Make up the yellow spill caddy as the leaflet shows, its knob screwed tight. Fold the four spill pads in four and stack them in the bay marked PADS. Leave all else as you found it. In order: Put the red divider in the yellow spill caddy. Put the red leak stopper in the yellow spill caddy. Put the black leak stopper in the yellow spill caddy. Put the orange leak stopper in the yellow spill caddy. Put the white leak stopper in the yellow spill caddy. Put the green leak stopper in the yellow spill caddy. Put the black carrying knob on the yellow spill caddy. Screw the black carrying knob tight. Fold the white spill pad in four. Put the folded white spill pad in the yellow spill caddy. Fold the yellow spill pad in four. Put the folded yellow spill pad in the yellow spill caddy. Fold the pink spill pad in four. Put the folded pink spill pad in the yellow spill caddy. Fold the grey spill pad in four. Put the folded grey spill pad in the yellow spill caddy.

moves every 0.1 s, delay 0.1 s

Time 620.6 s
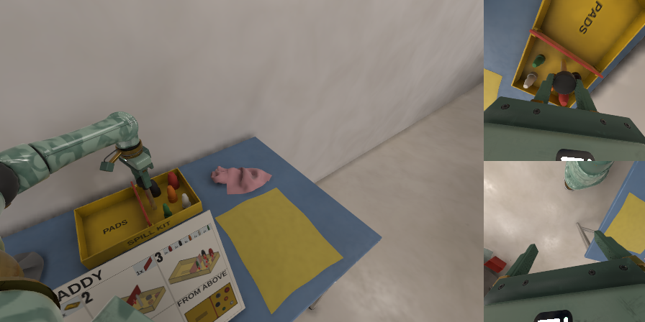C542 R596585260500600501411500545110e630542197 L419634377500600500425500566040e392566311 E526541

L500500499499539500500
L500499500499539500500
L500499500498539500500
L499499500498539500500
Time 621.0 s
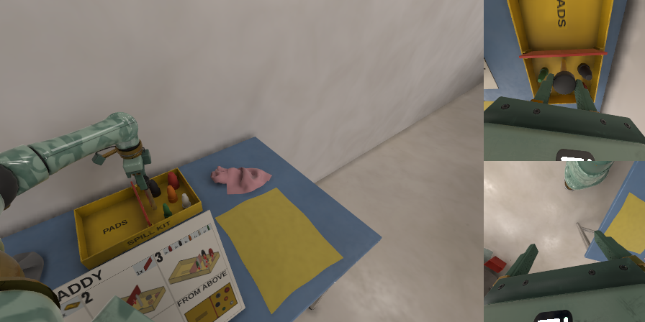C542 R596585260500600501411500545110e630542197 L419634377500600501475499597040e391566311 E526541

L499499500498540500500
L500499499498539500500
L500499499498539500500
L500500499498539500500
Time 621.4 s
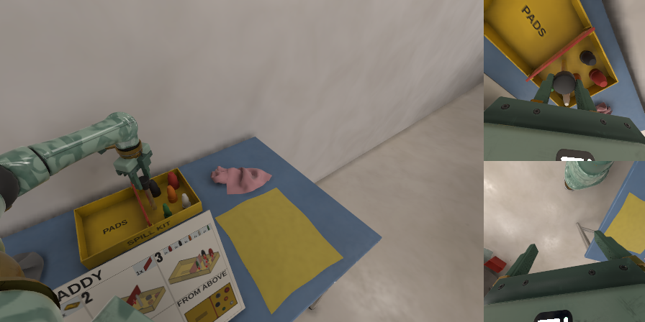C542 R596585260500600501411500545110e630542197 L419634377500600500534500594041e392567310 E526541

L500500499499539500500
L499500499499540501500
L499500499498540501500
L500500499498540501500
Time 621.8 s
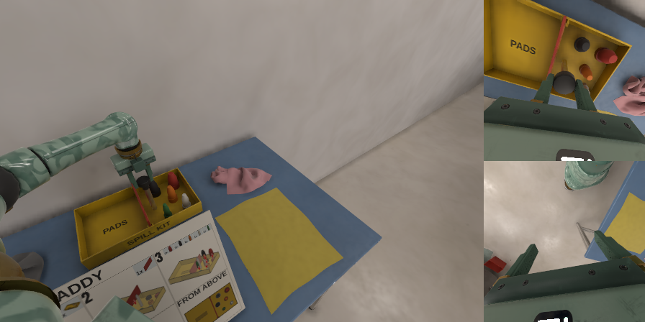C542 R596585260500600501411500545110e630542197 L419634377500600500581500559041e392568310 E526541

L500500499499538500500
L499500499500529500505
L499499500500520500500
L500499500499516500500
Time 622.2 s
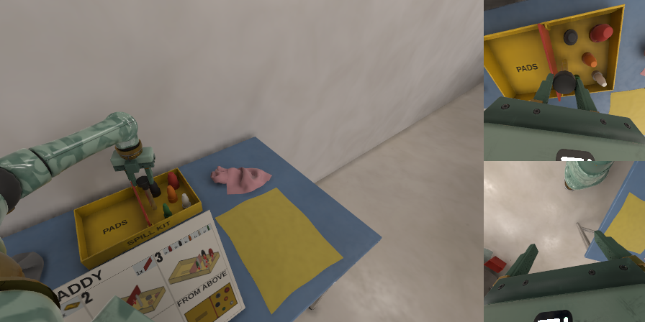C542 R596585260500600501411500545110e630542197 L419634377500600500599500516041e392568310 E526541

L500499500500514500500
L500499500500514500500
L500499499500514500500
L500500500500514500500
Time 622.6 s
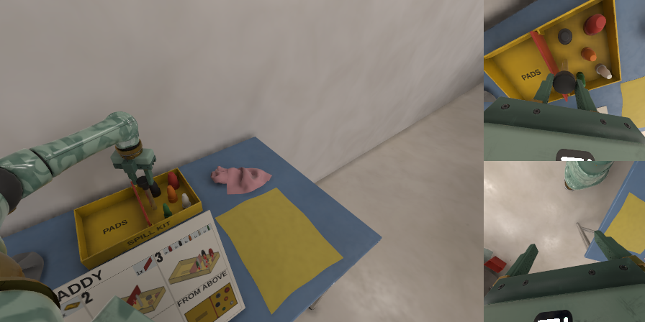C542 R596585260500600501411500545110e630542197 L419634377500600500600500495041e392568310 E526541

L500500500500514500500
L500499499500498500500
hold
hold
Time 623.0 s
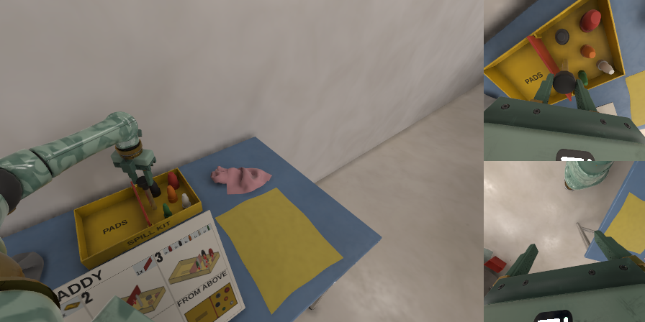C542 R596585260500600501411500545110e630542197 L419634377500600500599500488041e392569310 E526541

hold
hold
L500499500500500500521
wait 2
L500500499
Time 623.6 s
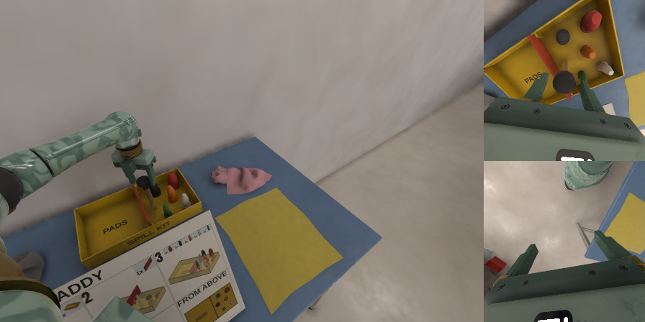C542 R596585260500600501411500545110e630542197 L419634377500600500599500488061e392569310 E526541

hold
hold
L500500500500497500500
L500500500501481500500
L500500500501463500500
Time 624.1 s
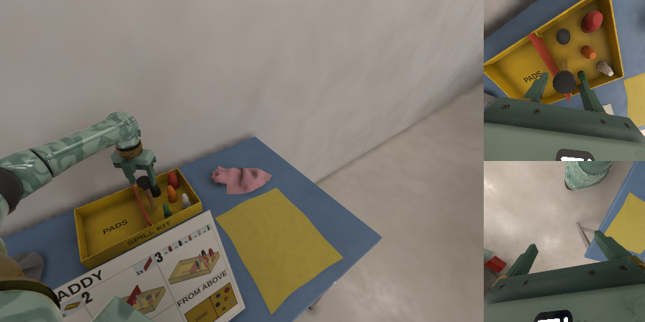C542 R596585260500600501411500545110e630542197 L419634377500600500600500494061e392569310 E526541

L499499500501455500500
L499499500501457500500
L500499500501474500500
L500500500500491500500
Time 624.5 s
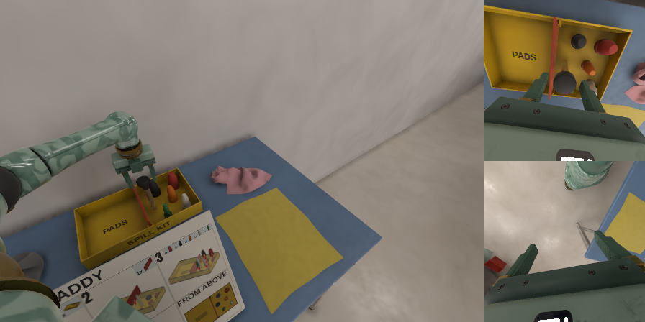C542 R596585260500600501411500545110e630542197 L419634377499600500585500553061e392568310 E526541

hold
hold
hold
L500499499500500500460
L500499500500500500460
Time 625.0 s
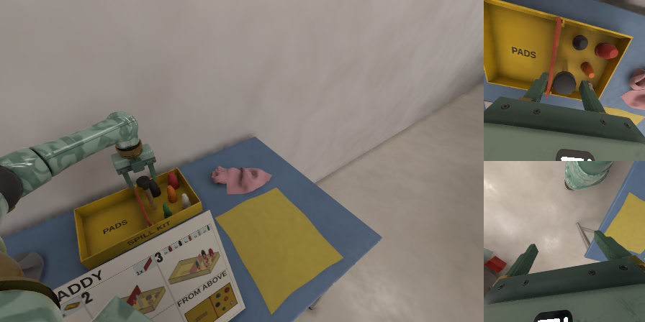C542 R596585260500600501411500545110e630542197 L419634377499600500583501555061e392568310 E526541

L500500500500500500460
L500500500500500500490
L500500500500500500490
L500500500500500500490
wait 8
L500500500500503500500
L500500500500507500500
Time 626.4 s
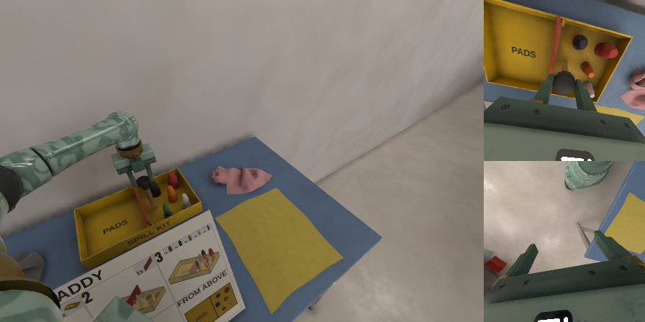C542 R596585260500600501411500545110e630542197 L419634377499600500583501555040e392568311 E526541

L500500500500511500500
L500500500500510500500
L500500500500499500500
hold
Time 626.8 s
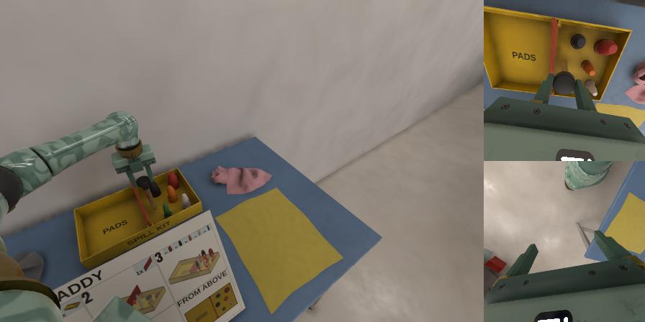C542 R596585260500600501411500545110e630542197 L419634377499600500588500547040e392568310 E526541

hold
hold
hold
L500500500500499500522
hold
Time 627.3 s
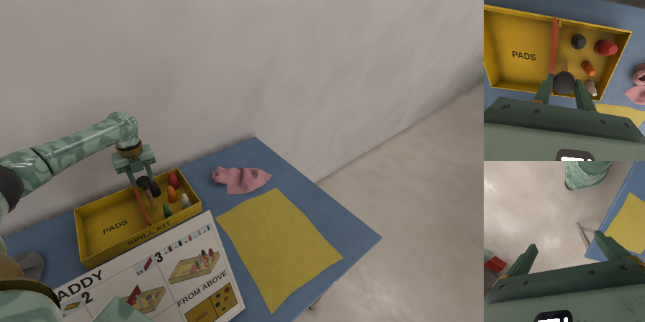C542 R596585260500600501411500545110e630542197 L419634377499600500587500549040e392568311 E526541

hold
hold
L500499499
hold
hold
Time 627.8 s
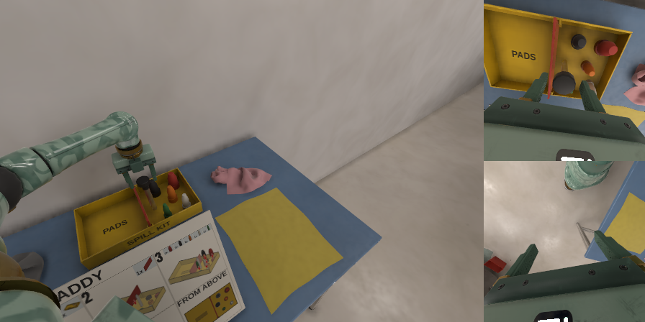C542 R596585260500600501411500545110e630542197 L419634377499600500587501550062e392568310 E526541

L500493500500500500493
L500485500
L500477500
L500473500
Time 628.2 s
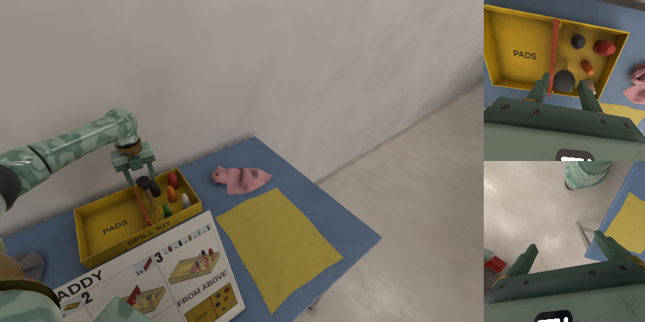C542 R596585260500600501411500545110e630542197 L419631377499600500587501550055e391567310 E526541

L500470500
L500471500
L500476500
L500483499
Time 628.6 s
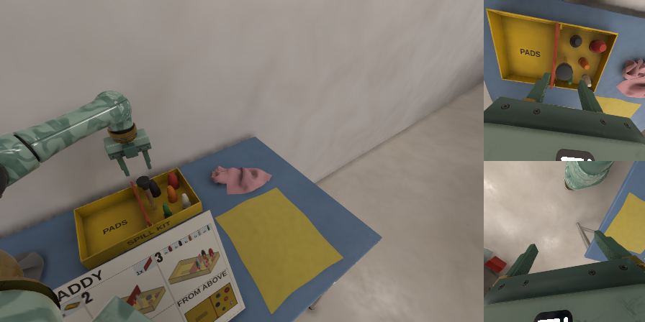C542 R596585260500600501411500545110e630542197 L419619377499600500587501550055e389561311 E526541

L500491499
hold
L500499500
hold
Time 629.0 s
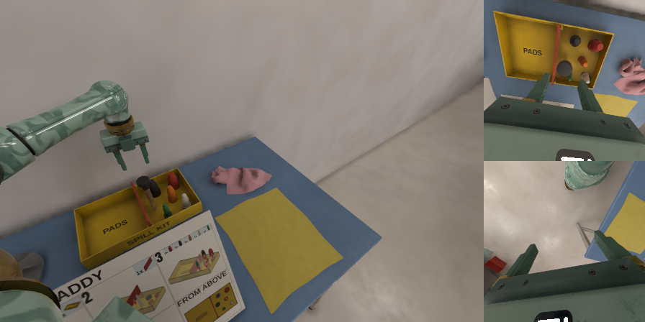C542 R596585260500600501411500545110e630542197 L419614377499600500587501550055e389560311 E526541

hold
L501500500500499500500
L504499500501497499500
L509497499501495499500
L514495499501493499500
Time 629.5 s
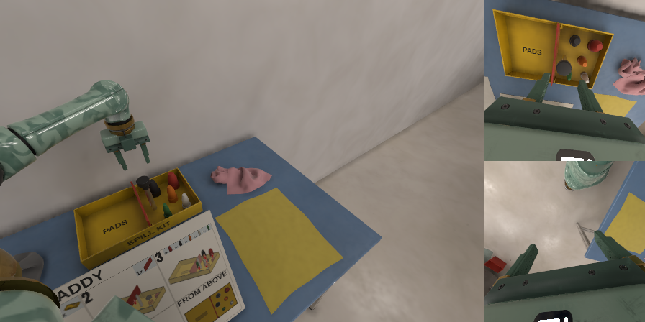C542 R596585260500600501411500545110e630542197 L420614377500600500586500552055e389560311 E526541

L518493499501490498500
L523492498500487497500e503496504
L526491497500485497500e504494506
L529488496501483497500e505494507
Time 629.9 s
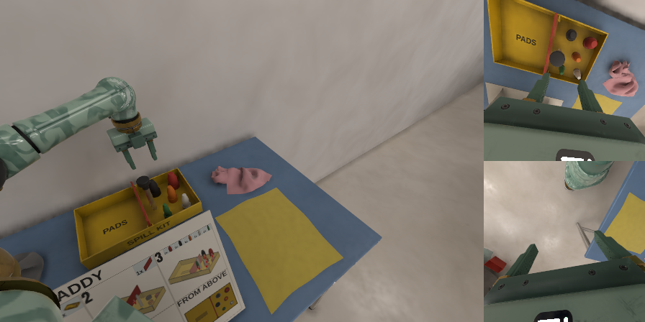C542 R596585260500600501411500545110e630542197 L427611377502600501577497564055e390559312 E526541

L532487494500481496500e505495506
L534486492500479496500e506495507
L535485490499477496500e506494507
L535484487499476496500e506493507
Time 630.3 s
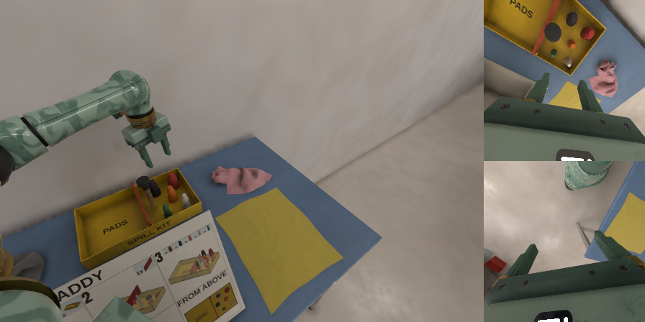C542 R596585260500600501411500545110e630542197 L441606374506600502556494583055e393557315 E526541

L535484484498475496500e506492507
L534483482497474497500e507490508
L532483480497474497500e507489508
L530484478497473498500e506489507
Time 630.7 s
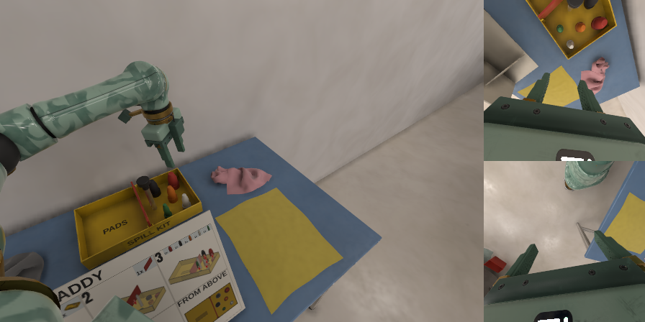C542 R596585260500600501411500545110e630542197 L456599367510599502521496598055e395553319 E526541

L527485476496472498500e505488506
L524485475496472499500e506488506
L521486474496473500500e506486506
L517489474496473500500e506488505
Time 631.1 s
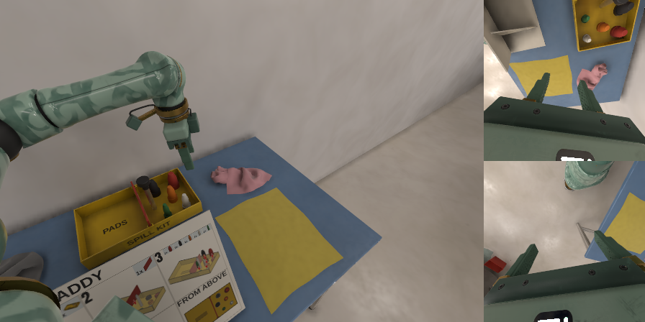C542 R596585260500600501411500545110e630542197 L468592357510599502479500598055e398548321 E526541

L514490475497474501500e504488504
L510491475497475502500e505486504
L508492476497476502500e504487503
L506492478498478502500e503487502
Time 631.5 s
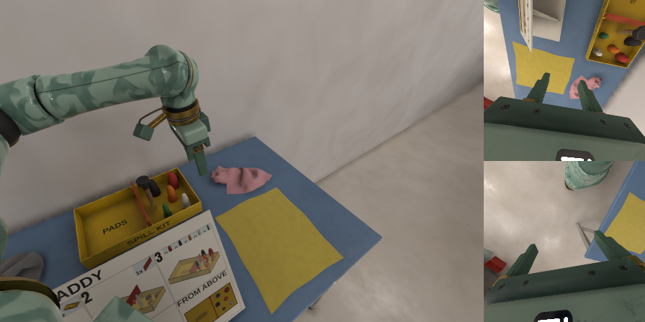C542 R596585260500600501411500545110e630542197 L473587345507600501443503582055e400542323 E526541

L503494480498480502500
L501496482498481502500
L500497485499484502500
L500497487499487502500
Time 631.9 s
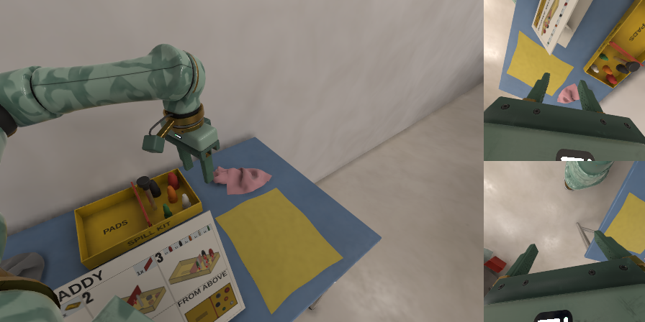C542 R596586260500600501411500545110e630543197 L475585337503600500420503560055e401538324 E526541

L500498490499490502500
L499498492500492501500
L499499495500495501500
hold
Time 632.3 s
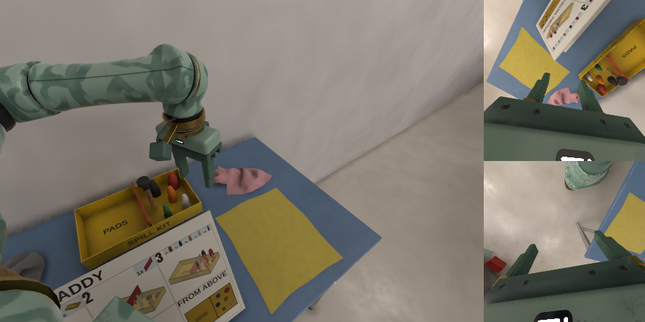C542 R596586260500600501411500545110e630543197 L474585332500600500411500546055e402536324 E526541

hold
hold
B499501502
B497503507
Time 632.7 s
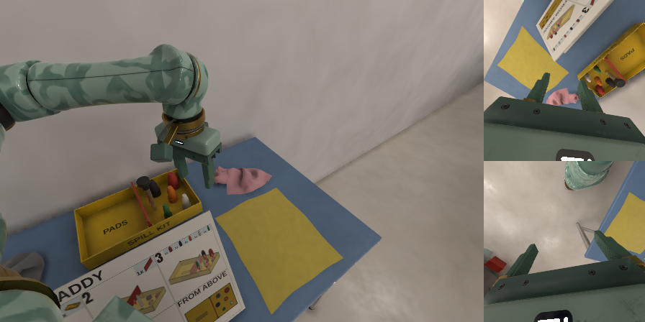C542 R596586260500600501411500545110e630543196 L474585332500600500411500545055e402536324 E526541

B493507513
B489510520
B486513527
B483517533
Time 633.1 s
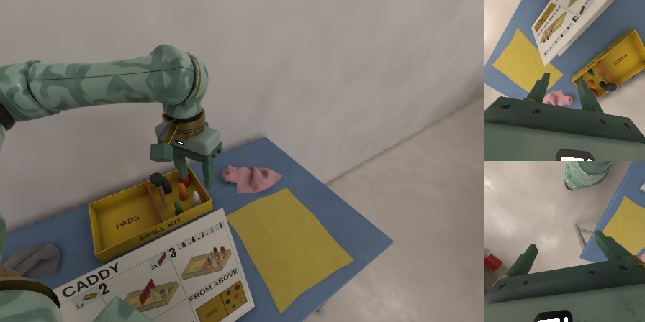C542 R596586260500600501411500545110e630542195 L474585331500600500411500545055e404536326 E526541

B479520538
B476522544
B474524549
B471526554
